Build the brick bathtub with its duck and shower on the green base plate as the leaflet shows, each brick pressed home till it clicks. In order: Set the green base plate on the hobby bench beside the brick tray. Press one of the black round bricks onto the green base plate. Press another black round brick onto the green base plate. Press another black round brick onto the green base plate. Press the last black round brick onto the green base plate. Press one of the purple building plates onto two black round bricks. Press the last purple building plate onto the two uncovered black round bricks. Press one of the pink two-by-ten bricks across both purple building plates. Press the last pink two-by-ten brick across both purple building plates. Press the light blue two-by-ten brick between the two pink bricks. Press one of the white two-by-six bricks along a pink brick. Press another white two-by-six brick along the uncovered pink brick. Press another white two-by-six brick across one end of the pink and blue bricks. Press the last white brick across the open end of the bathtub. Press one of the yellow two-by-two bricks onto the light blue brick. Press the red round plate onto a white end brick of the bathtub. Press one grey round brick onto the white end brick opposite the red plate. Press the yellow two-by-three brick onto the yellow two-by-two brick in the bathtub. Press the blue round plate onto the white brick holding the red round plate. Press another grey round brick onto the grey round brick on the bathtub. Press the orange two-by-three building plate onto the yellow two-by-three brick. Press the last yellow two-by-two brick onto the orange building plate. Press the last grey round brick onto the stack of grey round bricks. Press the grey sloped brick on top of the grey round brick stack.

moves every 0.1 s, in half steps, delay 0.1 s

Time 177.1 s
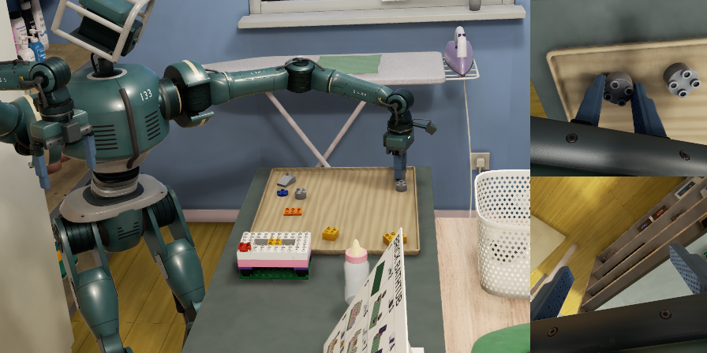C523 R389652630500600500561500579110e320605658 L579724770500600500457500410030e512656802

L464464444500492500500
L449474420500490502500
L439480403500488502500
L433482394500486500500
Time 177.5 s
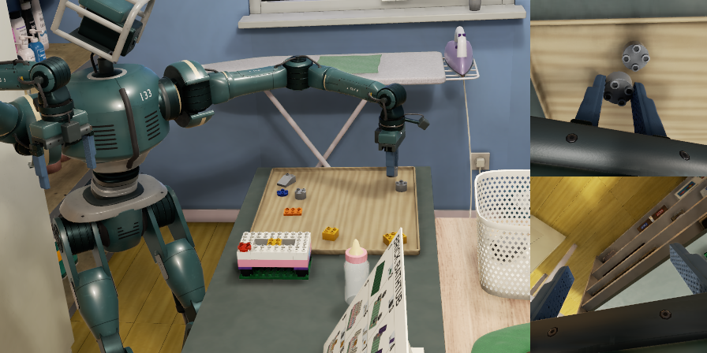C523 R389652630500600500561500579110e320605658 L571717757500600500463500407030e512655804

L433482394500484500500
L434484396500484502500
L434484396500486502500e514490454
L434484396500486500500e513486448
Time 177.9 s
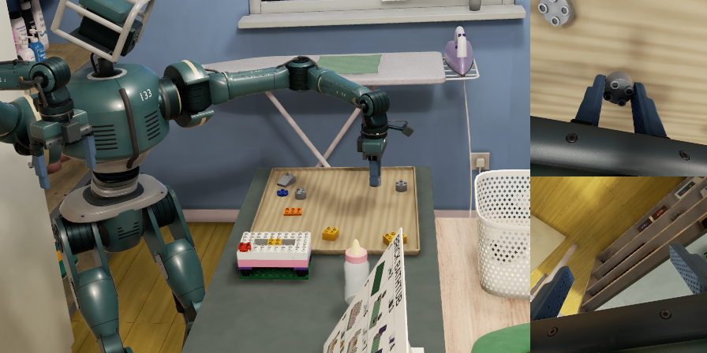C523 R389652630500600500561500579110e320605658 L556714734500600500473500404030e514655798

L433482394498484500500e514486440
L434482396498484500500e513490434
L436482396500486500500e510490426
L434482396500486500500e507486418
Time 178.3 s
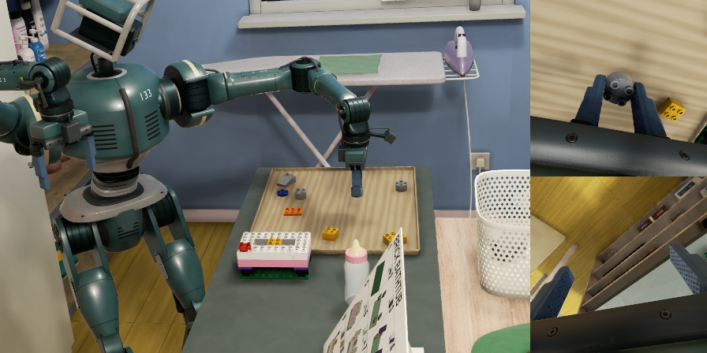C523 R389652630500600500561500579110e320605658 L542710712500600500484500401030e517652786

L434482396500484500500
L434482396498484500500
L436482396498486500500
L436482396498486500500
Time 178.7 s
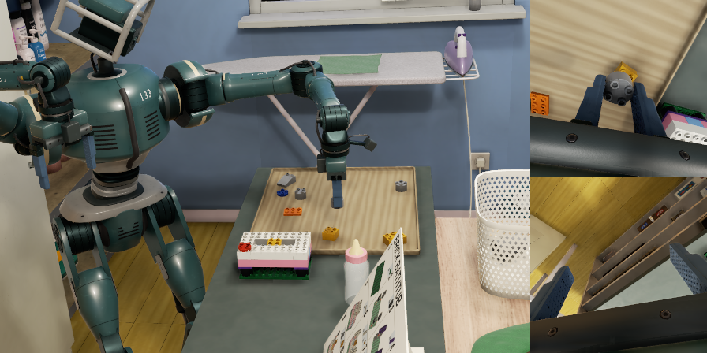C523 R389652630500600500561500579110e320605658 L528706690500600500495500400030e517649768

L434482396500486500500
L433484394500484500500
L436486398500486500500
L446496414498488500500
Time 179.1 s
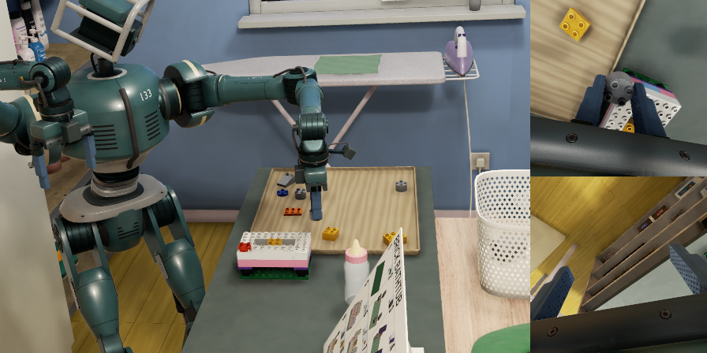C523 R389652630500600500561500579110e320605658 L514703668500600500506500400030e513648747

L459508435498490498500
L476524459
L487532480500498500500
L497524492
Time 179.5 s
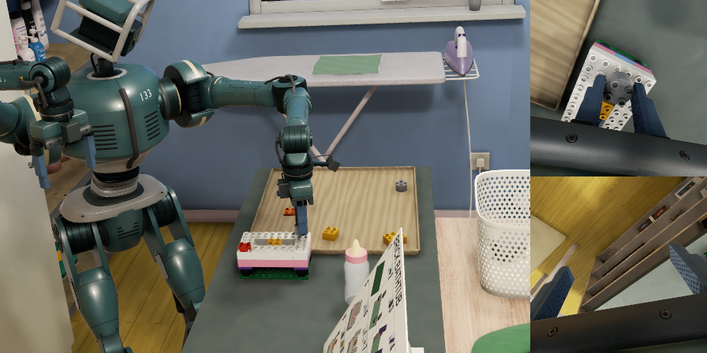C523 R389652630500600500561500579110e320605658 L506705656501600499511499401030e506648733

hold
L500500500
hold
hold
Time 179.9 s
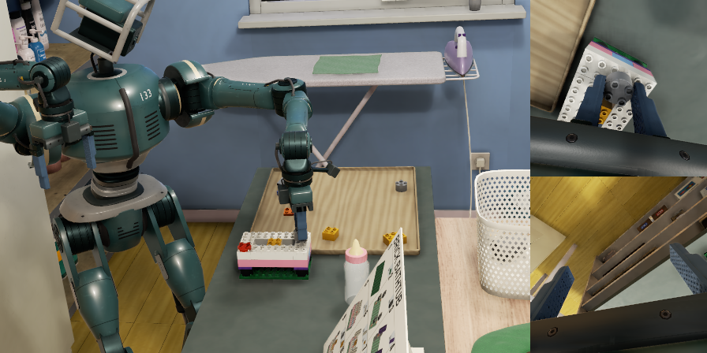C523 R389652630500600500561500579110e320605658 L506708656500600499511499401030e505650732

L500504502
L500508502500498500500
L500510502
L502512500
L500516502
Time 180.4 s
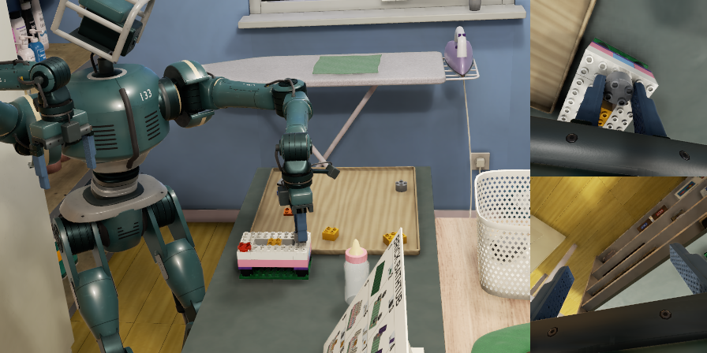C523 R389652630500600500561500579110e320605658 L506709656500600499512499401030e506650732

L500520502502500500500
L499526504
L499530506504500501500
L499528506
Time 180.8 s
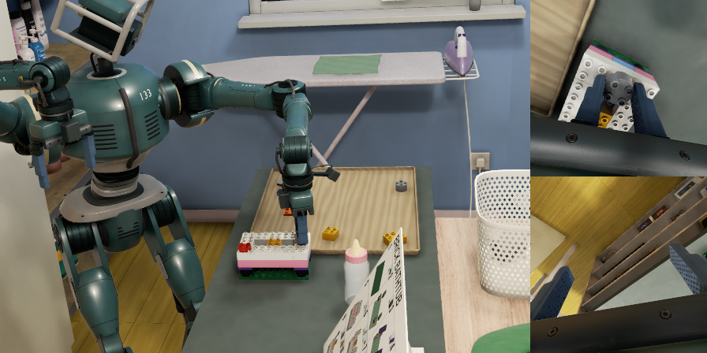C523 R389652630500600500561500579110e320605658 L506710656501600499512499401030e506651732

hold
hold
L498514502502500500500
L498504500
L498500500500500500500
